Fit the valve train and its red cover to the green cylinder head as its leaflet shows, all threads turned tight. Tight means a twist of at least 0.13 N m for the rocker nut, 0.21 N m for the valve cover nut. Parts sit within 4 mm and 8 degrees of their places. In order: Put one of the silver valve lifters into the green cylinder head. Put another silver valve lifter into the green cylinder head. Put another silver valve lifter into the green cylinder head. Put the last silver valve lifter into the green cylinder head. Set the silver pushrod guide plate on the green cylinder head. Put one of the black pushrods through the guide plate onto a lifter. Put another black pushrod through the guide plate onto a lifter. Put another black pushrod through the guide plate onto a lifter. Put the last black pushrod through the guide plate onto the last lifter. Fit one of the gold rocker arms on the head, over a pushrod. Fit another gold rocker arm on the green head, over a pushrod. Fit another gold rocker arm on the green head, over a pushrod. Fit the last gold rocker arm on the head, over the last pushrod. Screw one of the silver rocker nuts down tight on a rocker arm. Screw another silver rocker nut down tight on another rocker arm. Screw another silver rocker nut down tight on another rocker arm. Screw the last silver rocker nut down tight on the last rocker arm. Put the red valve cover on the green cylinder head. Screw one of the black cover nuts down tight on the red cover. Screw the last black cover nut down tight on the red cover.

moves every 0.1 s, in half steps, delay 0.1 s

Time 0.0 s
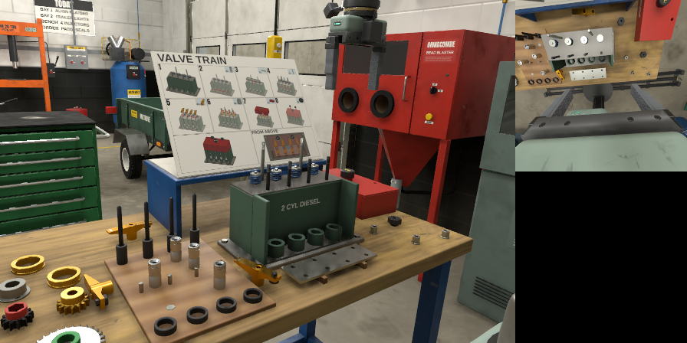C515 R548507445500600500583500555110e586448363

hold
B500505500
B500517500
B500533500
B500546500
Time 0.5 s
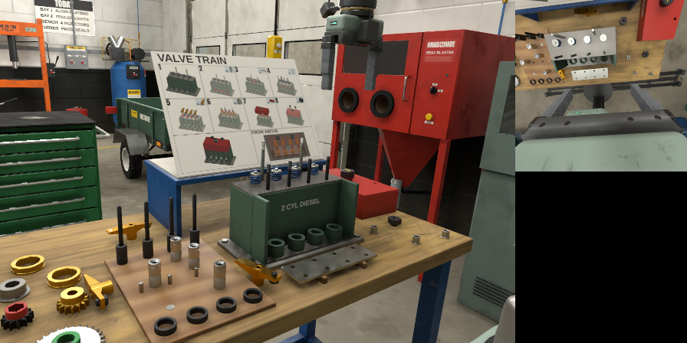C515 R545507443500600500583500555110e583448361

B500552500
B500552500
B499545500
B499534500
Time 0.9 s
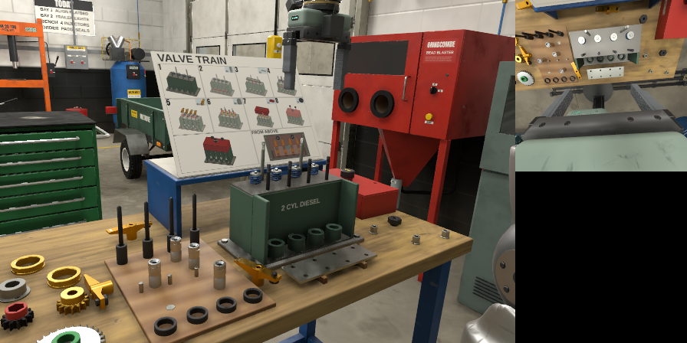C515 R525507430500600500583500555110e565448349

B501518500
hold
hold
hold
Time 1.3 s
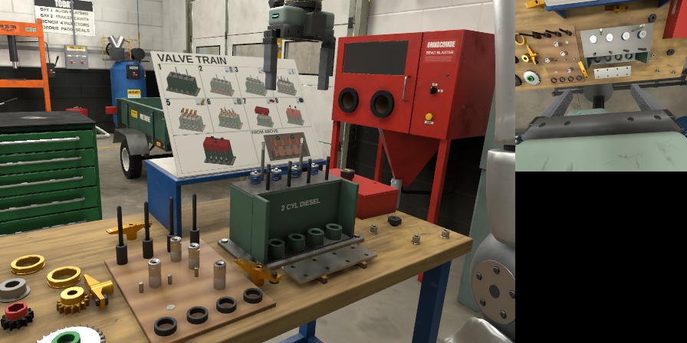C515 R520507426500600500583500555110e557448343

hold
hold
hold
R490520490504504501494
R479542481509510502484
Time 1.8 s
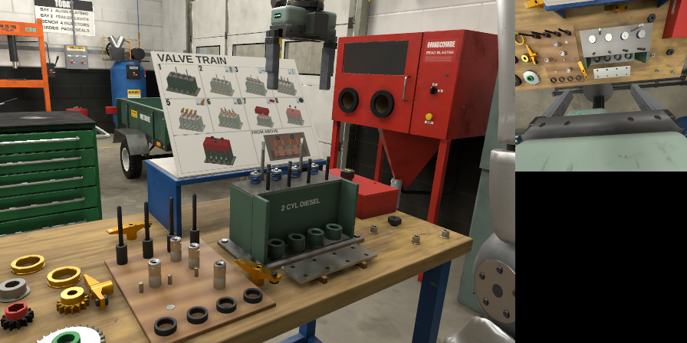C515 R520507426500600500583500555110e557448344

R469560471512514501500
R461574465514518501489
R459580461516520502500
R459580461516518505490
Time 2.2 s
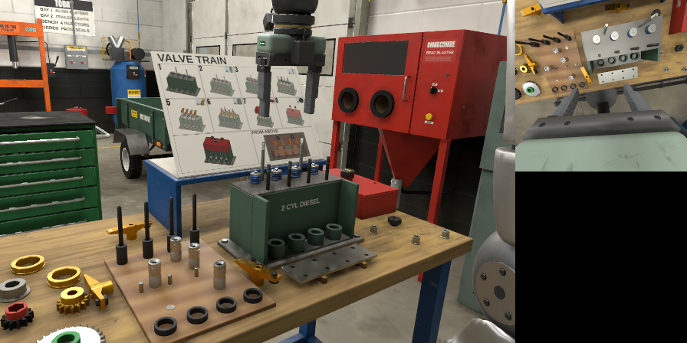C515 R514520420500600509589496546083e557446337

R461580462516518505500
R459580461515518504489
R458580460516518505500
R459580461515518507489
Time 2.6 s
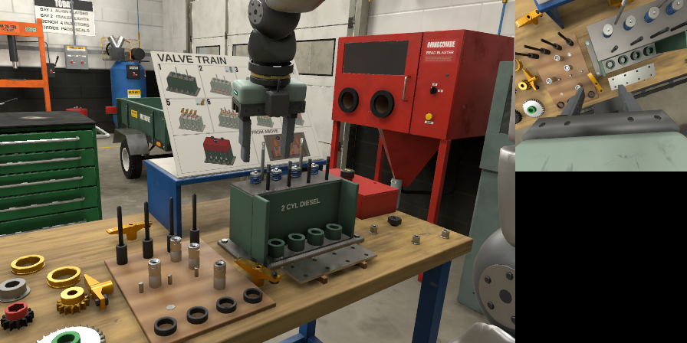C515 R504538412499598521594494532062e556446334

R459580461515518507500
R458580463515518507490
R459578461516518509500
R462576464516518509495
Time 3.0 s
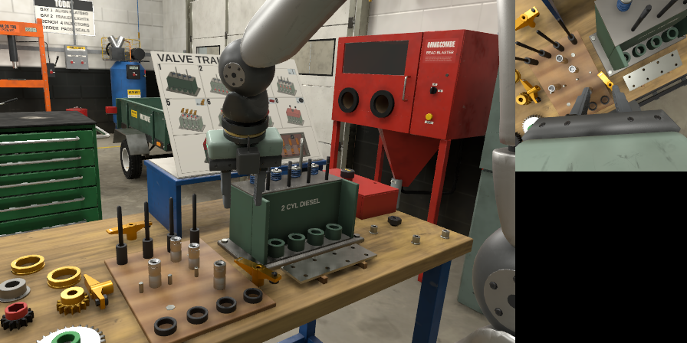C515 R495557403498594533598495518041e552447337

R467562470512514507500
R477544477508510506500
R490522487
R497506498502502501500
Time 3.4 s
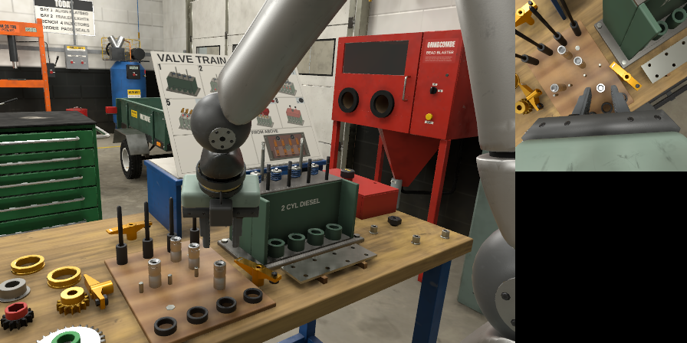C515 R488570396497591542600500508036e543450343

hold
hold
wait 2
R502500501
R503500502
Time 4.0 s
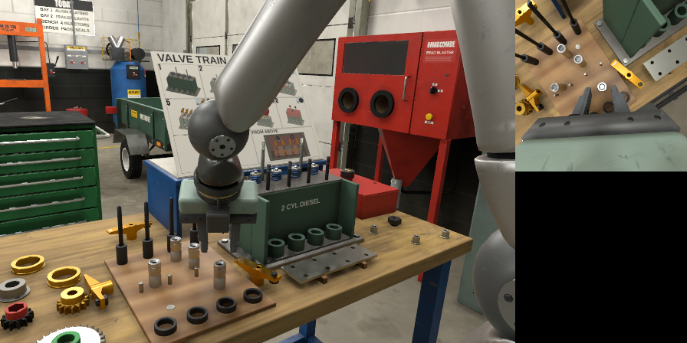C515 R488571396497591542600500507036e542450343

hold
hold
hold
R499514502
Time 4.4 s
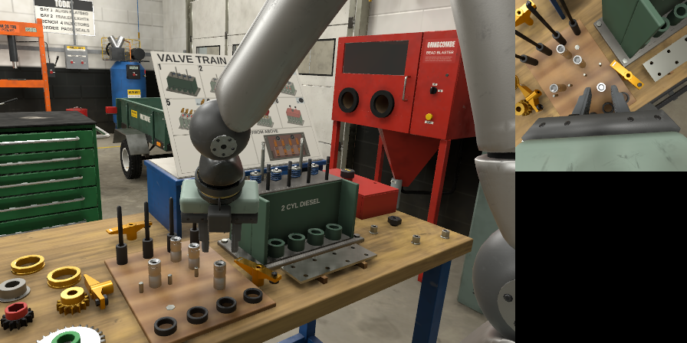C515 R488571396497591542600500507036e542450343

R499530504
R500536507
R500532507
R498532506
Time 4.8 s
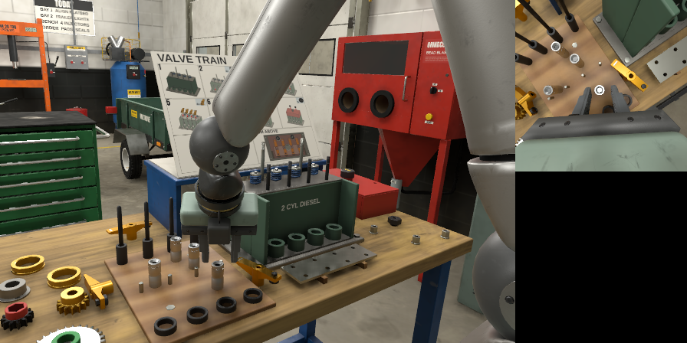C515 R488577397497591542600500507036e538452346

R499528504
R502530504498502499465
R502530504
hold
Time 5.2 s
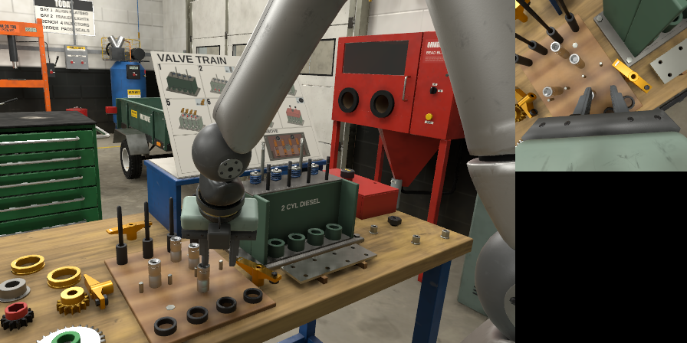C515 R487578398495590543600502506018e536452347

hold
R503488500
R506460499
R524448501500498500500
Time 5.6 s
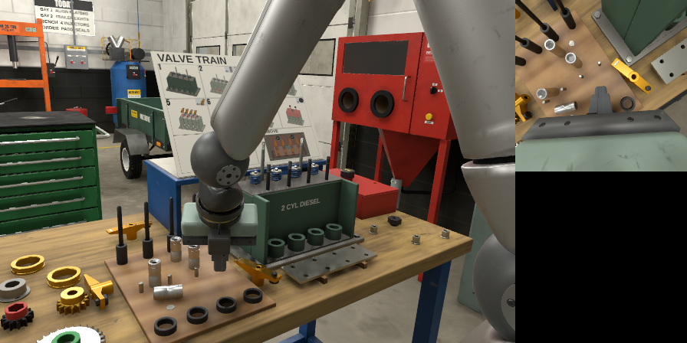C515 R488580398497591542600500506000e535454349

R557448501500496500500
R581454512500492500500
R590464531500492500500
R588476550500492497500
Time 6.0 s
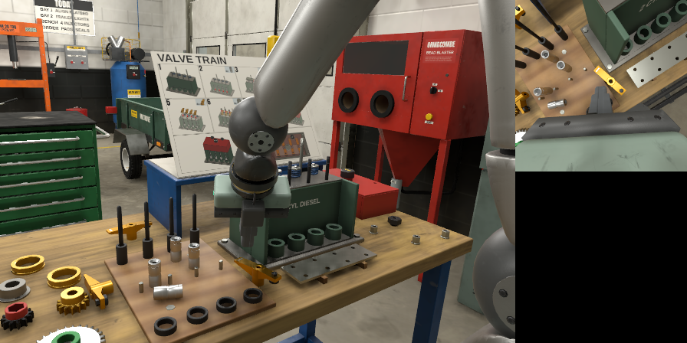C515 R502569401495591542599501510000e548448339

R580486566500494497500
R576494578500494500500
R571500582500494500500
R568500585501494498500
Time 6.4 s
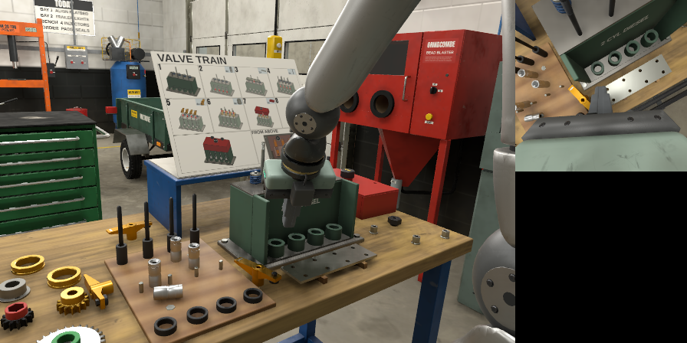C515 R519567416493591541599500515000e555447338

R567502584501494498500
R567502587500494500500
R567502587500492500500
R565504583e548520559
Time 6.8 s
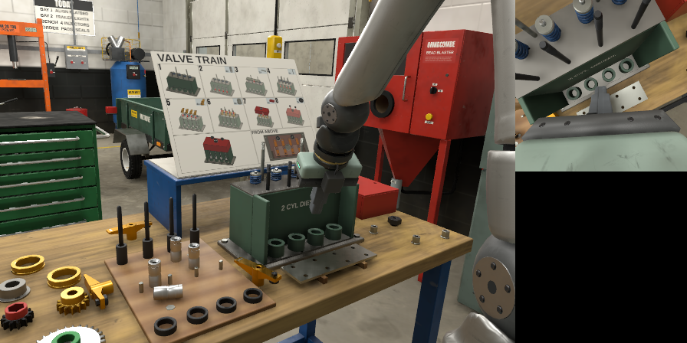C515 R534567435492591541598500519000e559449349

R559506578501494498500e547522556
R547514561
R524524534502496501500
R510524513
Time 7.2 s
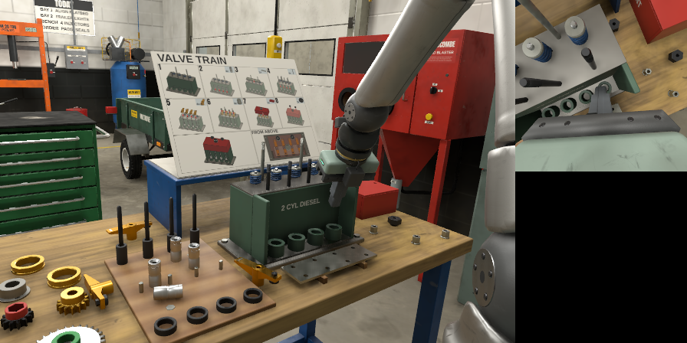C515 R546570450490591541597500523000e569454361

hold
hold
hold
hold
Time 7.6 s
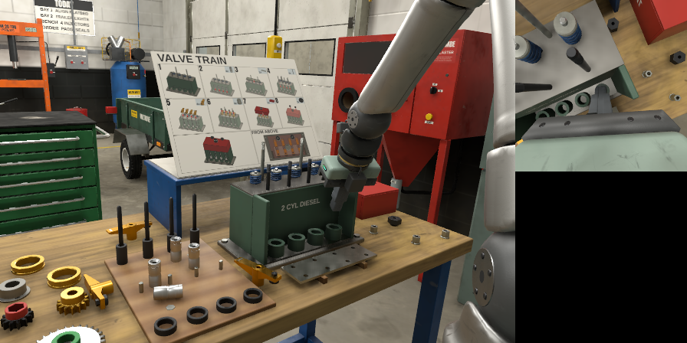C515 R546572451490591541597500524000e570455364

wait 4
R489502471493510510510
R477502442485520523508
R468500417480528533500
R461500402472534539505
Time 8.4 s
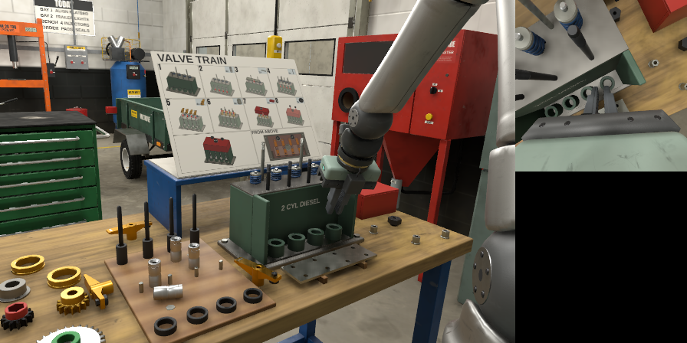C515 R544572444485592537598510516006e572454362

R457498392467536540500
R457500392465538539505
R449502396461538538500
R440502401457538540505
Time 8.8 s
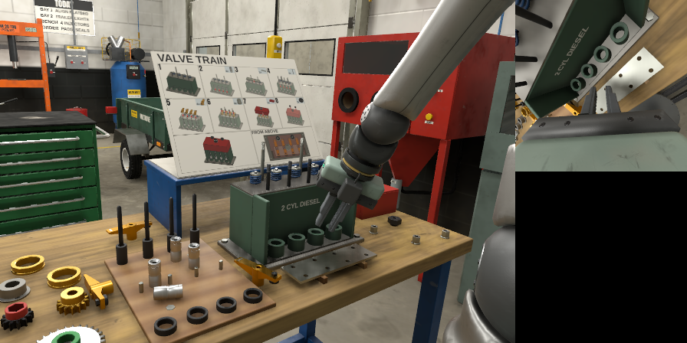C515 R535572421467591523591538484016e579451352

R427504411452538539500
R417506421449538537504e539520535
R406510438447538533500e541534562
R399512451446536532505e539550588
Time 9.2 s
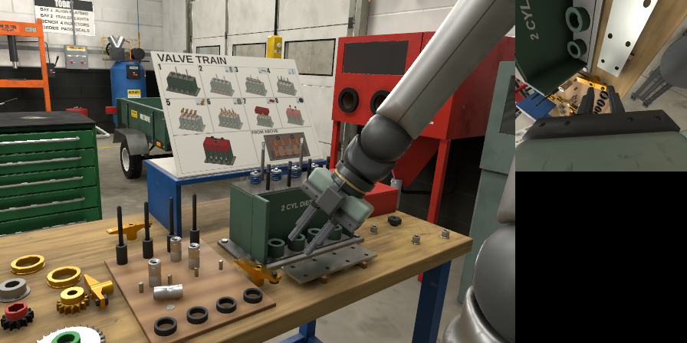C515 R519573402446584505568548444025e585453354

R393514466445532529500
R390516476447528527504
R388518482446526524500
R394516487447524520500
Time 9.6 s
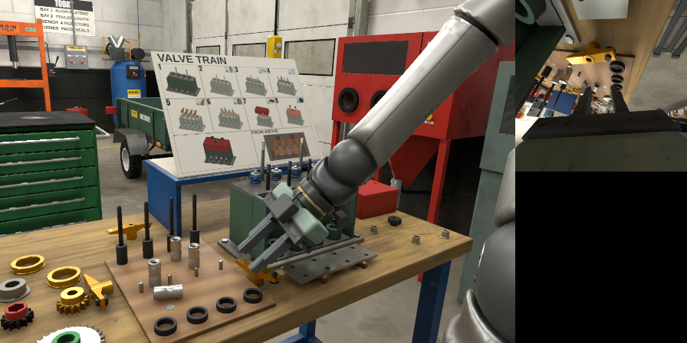C515 R496576393428569490541529414034e591466375

R413512489455518516500
R436508491466514512500
R465504496482508507500
R488502499496502502503
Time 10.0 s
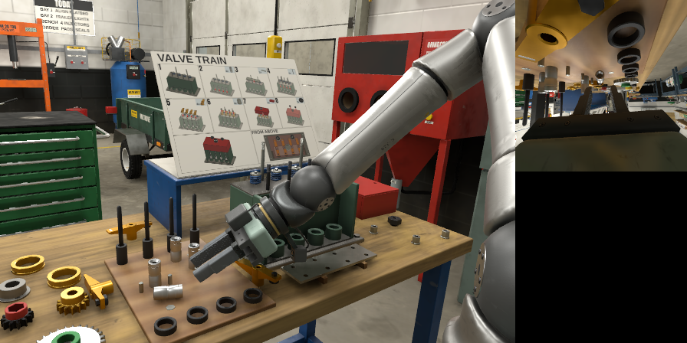C515 R477579391419554479525502403034e589484395

hold
hold
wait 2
R493514500
R487526497
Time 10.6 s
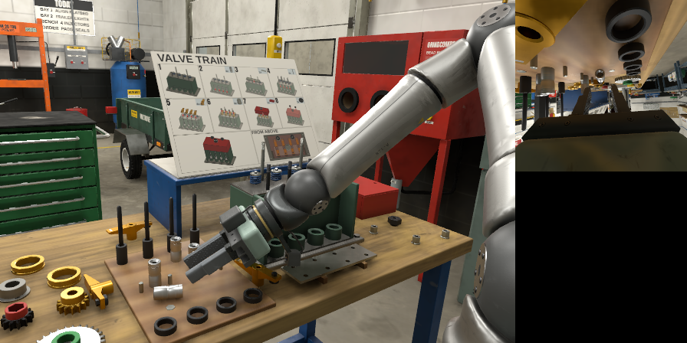C515 R475579391418553479525500403037e589486396

R484530498
R485530496
R487528497
R487524497
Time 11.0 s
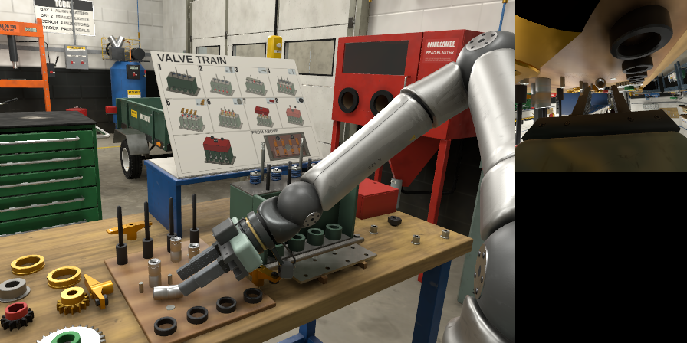C515 R472585390418553479525500403037e590496402

R492514497
R498506499500502500463
hold
hold
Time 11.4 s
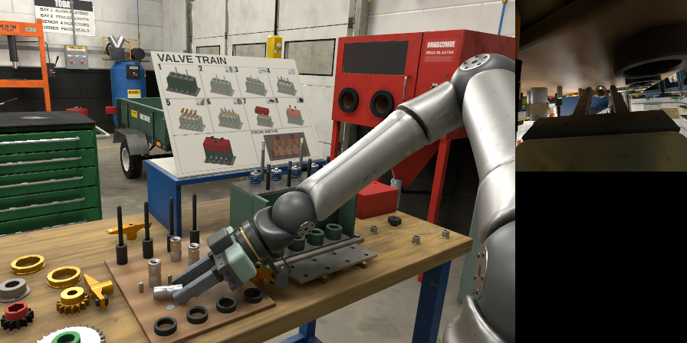C515 R471588389418553479524500403020e591503405

hold
hold
hold
R500498503
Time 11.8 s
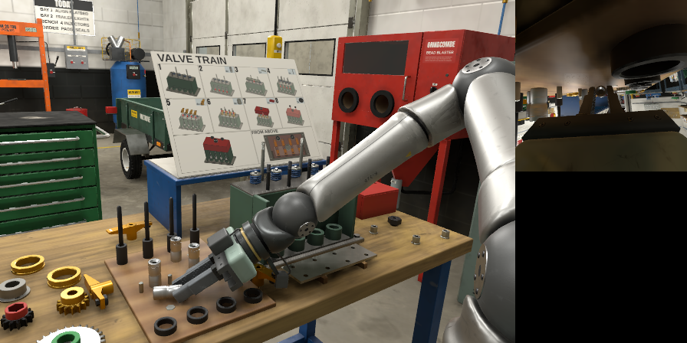C515 R470588389418553480524500403020e592504406

R503478502
R513458500506496499500
R542456502528488496500
R569466505549478495500
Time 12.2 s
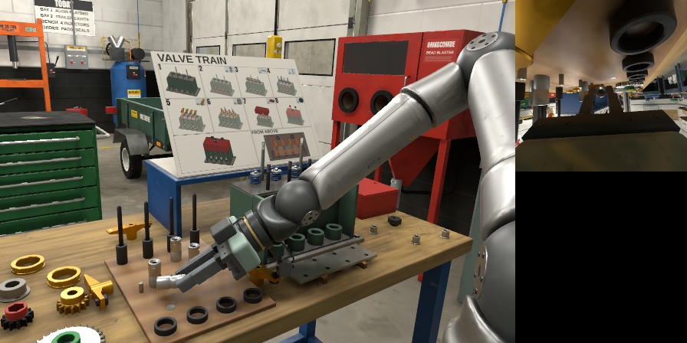C515 R473583390419555480526505404020e590495402

R588472507560472493500
R592474508562468492500
R594474509561466489500
R590476514561466486500
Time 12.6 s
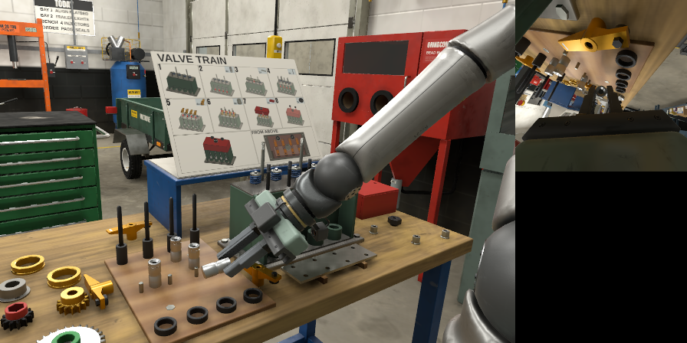C515 R492576391425566491547543423020e597475383

R586478523559464485500
R580480531559462482500
R571482542557460481500
R566484553554460478500
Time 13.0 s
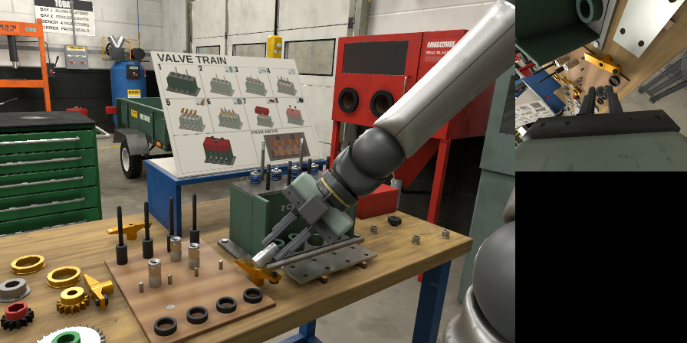C515 R511571397435576505570562465020e600461361

R557488567553460477500
R551490574552458474500
R546492585551458473500
R540494593549458472500
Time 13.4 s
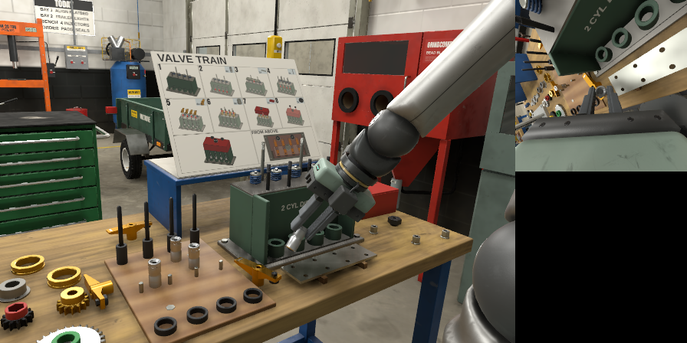C515 R524569412446582518584552515020e597456353

R536496598549458469500
R534496597546458467500
R531498591541460466500
R528504582536464470500
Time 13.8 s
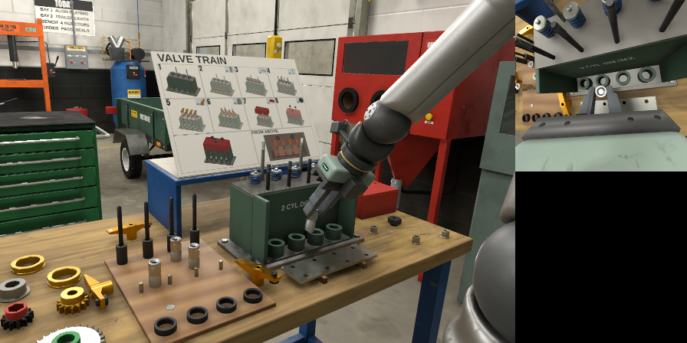C515 R532568433458585532581519556020e593457358

R517516553523476480500
R507524523512490491500
R501518506
R500506500
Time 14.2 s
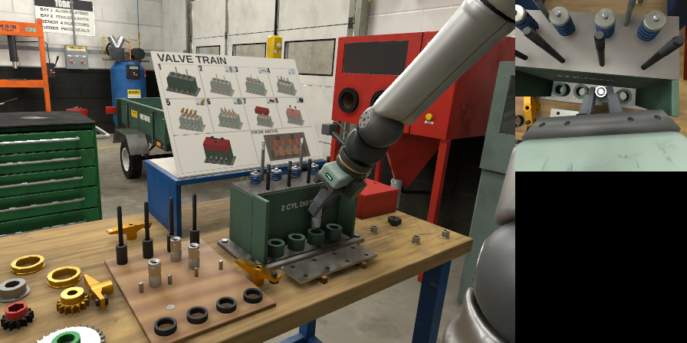C515 R535572443463585538572500570020e590459364

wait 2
R500502500
R501506498498502499500
R502508497
R501508498501500498500
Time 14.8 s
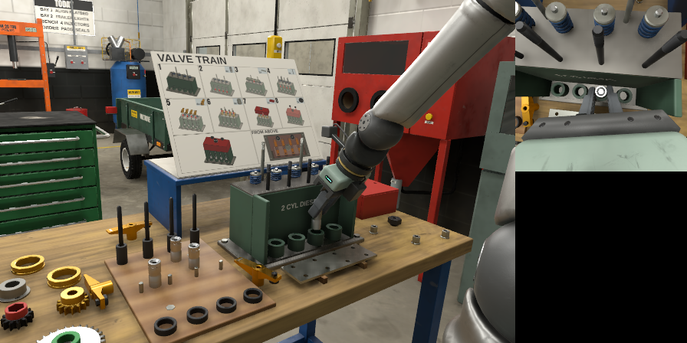C515 R535573443464585538573500569020e589459365

R501508498
R498508499
R500508500
R502508501
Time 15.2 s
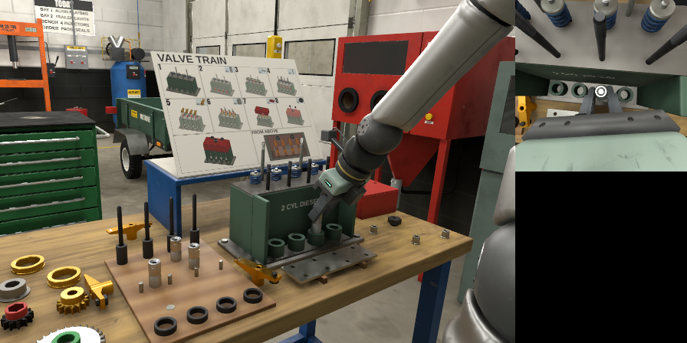C515 R535574443464585539573499569020e588459366

R500506500
hold
hold
R500510500
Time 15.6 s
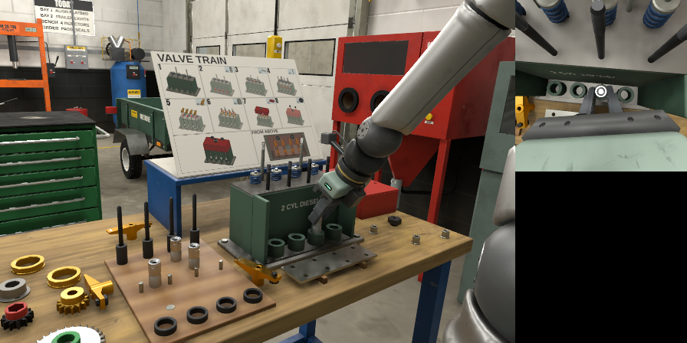C515 R535576443464585539573499569020e588460367

R500522500
R500522500
R500516500
R500510500
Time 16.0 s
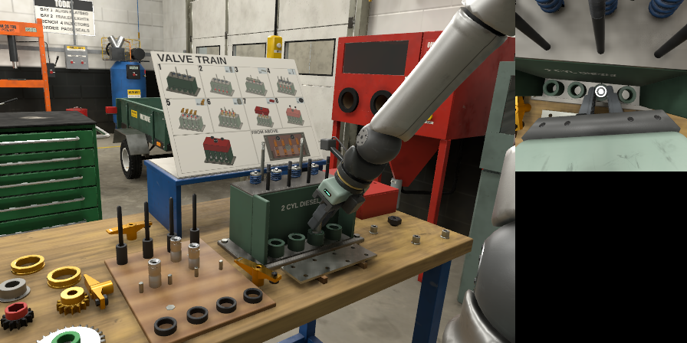C515 R535579443464585539573499569020e588461370

R500506500500500500510
R500502500500500500508
hold
hold
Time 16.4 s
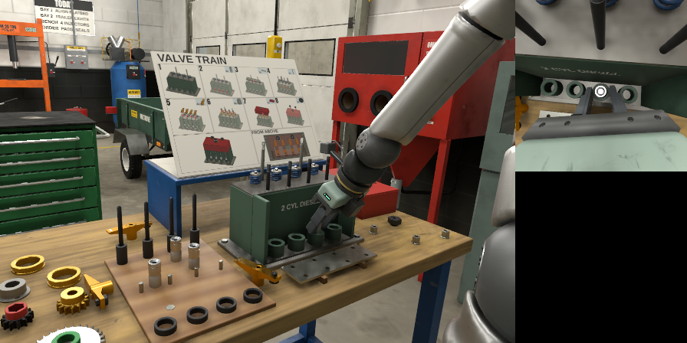C515 R535581443464585539573499569030e588462371

R501496498
R509480489
R511466476500502500500
R498466453498506499500
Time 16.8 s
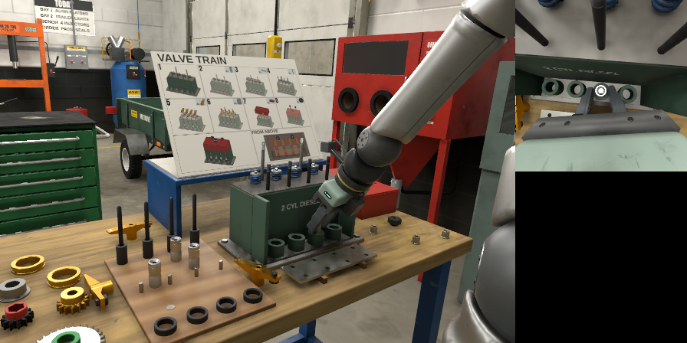C515 R536579442464585539573499569028e589461369

R480474434496510499500
R466482419494514498500
R461488412494516498503
R451490412494518498500
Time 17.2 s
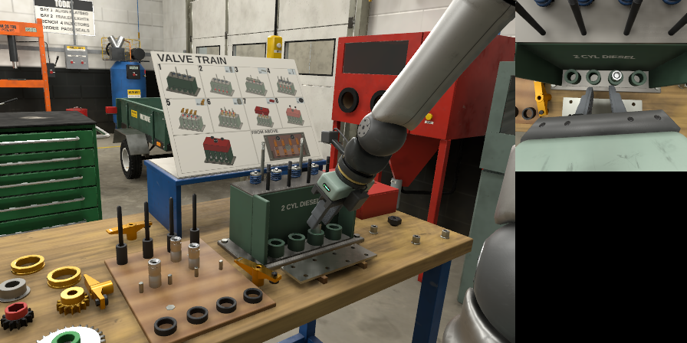C515 R533573428468586539578500563028e581453355

R448490423494518498500
R454494448496514499500
R469498474498508499500
R474500488498506499500
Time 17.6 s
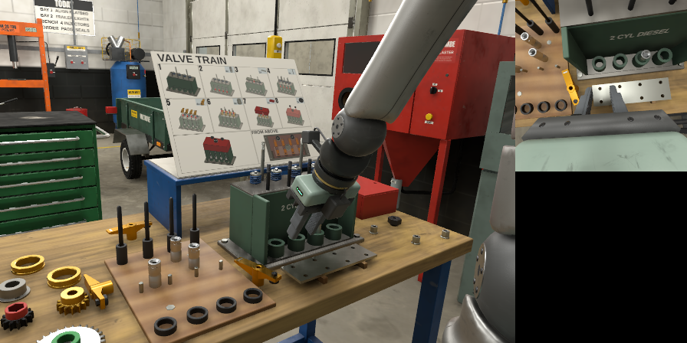C515 R522571412474588540585501553031e564447341

R473500487498506499500
R474498488498506499500
R474498488497504500500
R471500488497506500503
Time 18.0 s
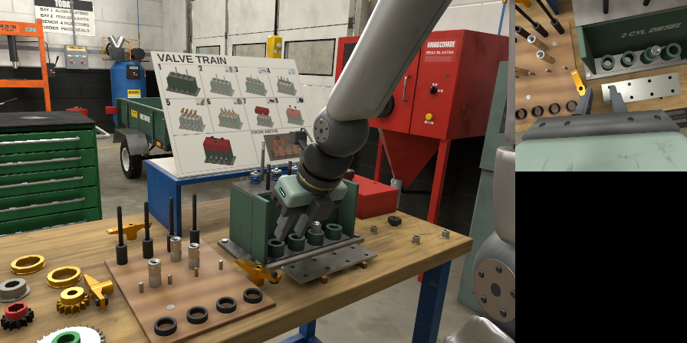C515 R517570409477589540588501548031e558446338

R463500492498508499500
R448498496500508497500e472504504
R444500497498510499500
R435502503498514499500
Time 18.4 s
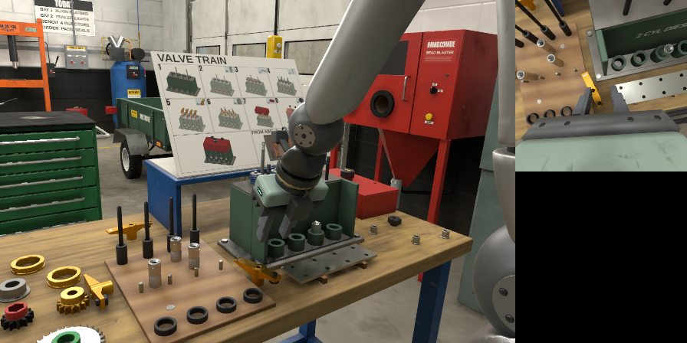C515 R508570407480589540590501544034e552447338

R416502508498516499500
R403502514498516499500
R403504519498516499500
R412504516498516499500
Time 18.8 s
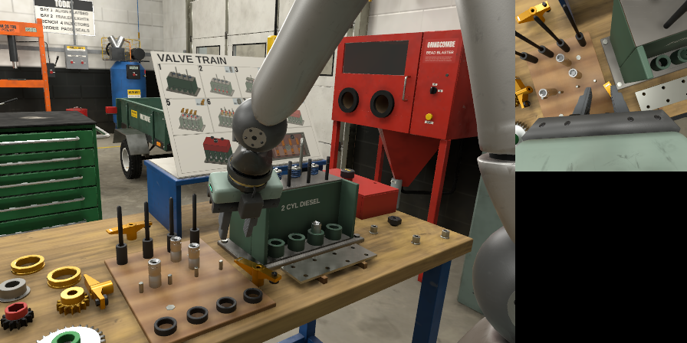C515 R491571409486590541594500533034e541450342

R430502512498512499500
R454500508499506502500
R480500503
hold
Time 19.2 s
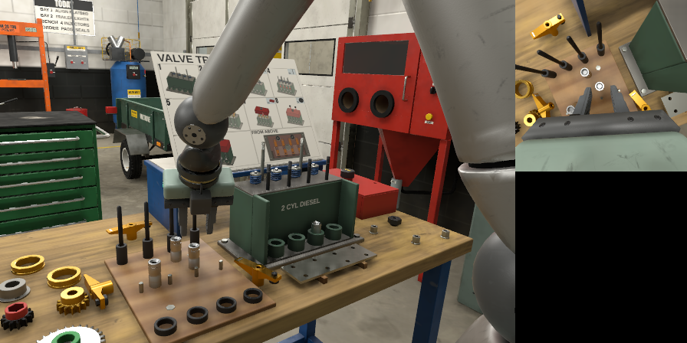C515 R475571412490591541597500524034e530454346

R500500500
hold
hold
R499514504
R500530507
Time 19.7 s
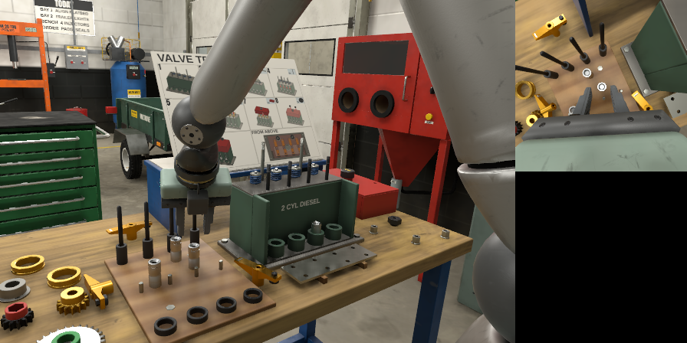C515 R475571412490591541597500524034e530455346

R498536509
R500532507
R500532507
R498528506
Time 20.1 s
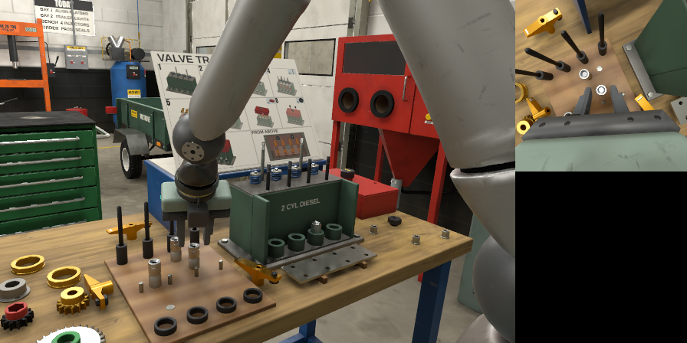C515 R474578414490591541597500524034e525458349

R499516504
hold
hold
R498500499500502500465
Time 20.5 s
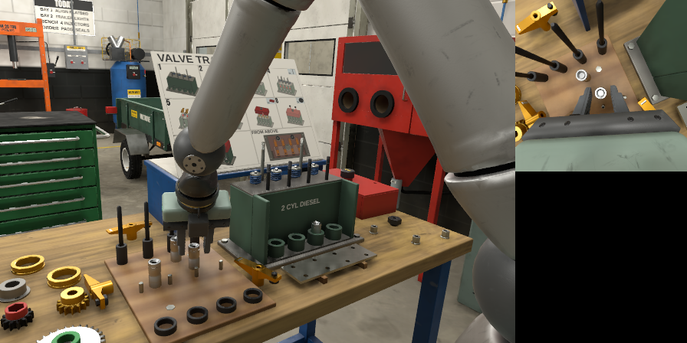C515 R474582415490591541597500524034e522459350

hold
R500500500
hold
R500496500
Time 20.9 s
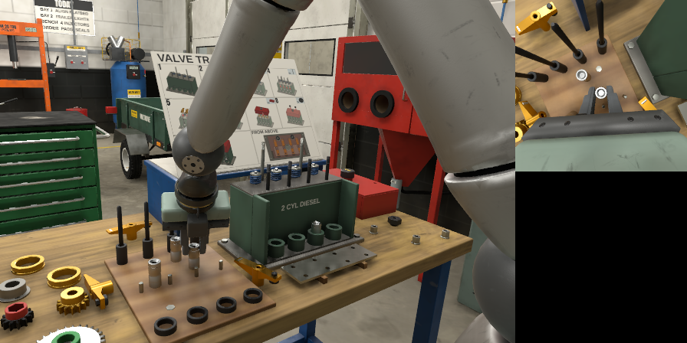C515 R474582415490591541597500523020e522460350

R503476500
R508452496
R529438485
R551434473
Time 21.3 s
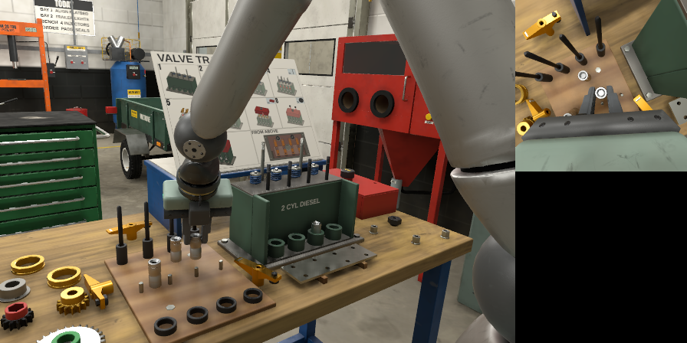C515 R476575414490591541597500523020e526457349

R566432467
R571432463
R577432468
R582438482
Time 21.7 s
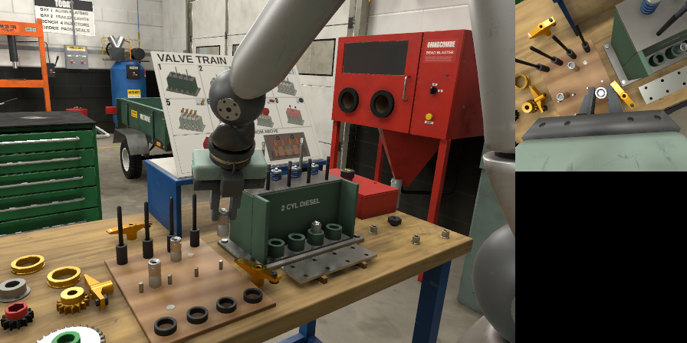C515 R490560407489591541597501524020e544448338

R589456505
R593474526
R588494550
R581512565
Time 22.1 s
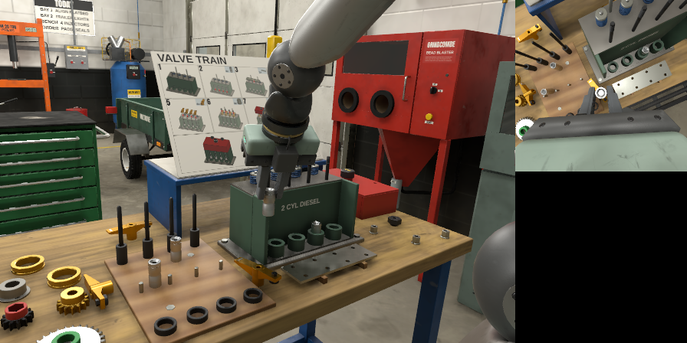C515 R510551409489591541597501524020e560445327

R571524575501500498500
R567530577
R566532578
R565532580
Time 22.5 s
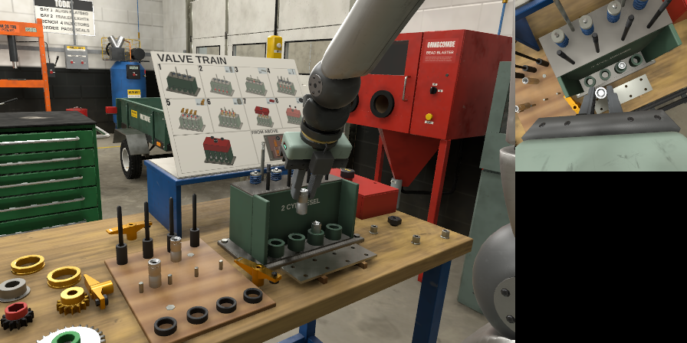C515 R526557426490591541597500523020e557446335

R565532580
R565532577
R561532572
R553532563
